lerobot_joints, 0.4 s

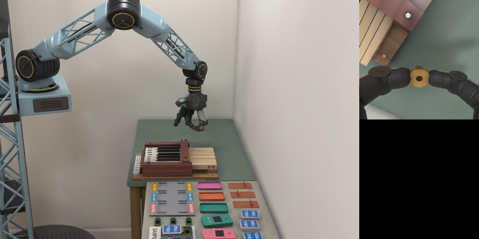R joints 50 58 51 104 -59 50 -75, 706 -155 112, 1 0 -100, -26 96 0, 20, tips 0 -22 157, 30 108 171, 0 20 159, -30 100 175. Torso joints 581. Camera 5 -2009 833, 30 90 -32, 95 -32 0
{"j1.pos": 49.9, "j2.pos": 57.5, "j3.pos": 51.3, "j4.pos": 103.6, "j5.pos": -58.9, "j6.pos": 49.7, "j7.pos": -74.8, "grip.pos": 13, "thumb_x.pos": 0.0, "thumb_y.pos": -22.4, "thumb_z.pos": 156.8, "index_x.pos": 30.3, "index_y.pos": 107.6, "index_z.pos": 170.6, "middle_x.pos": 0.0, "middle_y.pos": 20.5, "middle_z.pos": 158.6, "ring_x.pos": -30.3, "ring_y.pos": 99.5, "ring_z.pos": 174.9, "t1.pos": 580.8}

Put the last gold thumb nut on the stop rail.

{"j1.pos": 57.6, "j2.pos": 58.0, "j3.pos": 54.2, "j4.pos": 109.9, "j5.pos": -63.6, "j6.pos": 49.5, "j7.pos": -92.7, "grip.pos": 3, "thumb_x.pos": 0.0, "thumb_y.pos": -5.3, "thumb_z.pos": 147.7, "index_x.pos": 30.3, "index_y.pos": 108.0, "index_z.pos": 170.3, "middle_x.pos": 0.0, "middle_y.pos": -6.6, "middle_z.pos": 142.6, "ring_x.pos": -30.3, "ring_y.pos": 100.2, "ring_z.pos": 174.5, "t1.pos": 582.1}
